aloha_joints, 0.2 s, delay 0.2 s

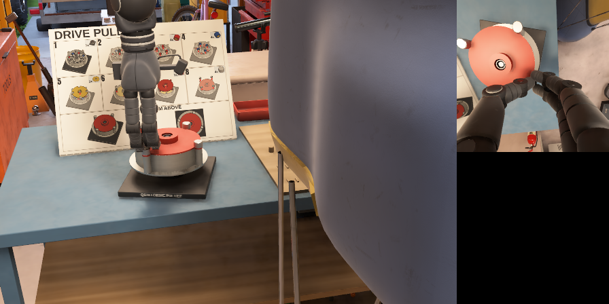R joints 100 -10 -112 101 -65 5 38, 543 276 120, 0 -1 -100, -95 31 0, 0, tips 0 -7 175, 15 5 176, -15 10 178. Torso joints 851. Camera -428 410 534, 87 -26 -42, -30 -95 -2
[1.745, -0.174, -1.960, 1.763, -1.137, 0.090, 0.669, 0.00, 0.000, -0.007, 0.175, 0.015, 0.005, 0.176, -0.015, 0.010, 0.178, 0.851]

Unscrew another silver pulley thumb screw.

[1.831, -0.215, -2.052, 1.768, -1.010, 0.149, -0.112, 0.00, 0.000, 0.003, 0.171, 0.015, -0.001, 0.174, -0.015, 0.000, 0.174, 0.851]
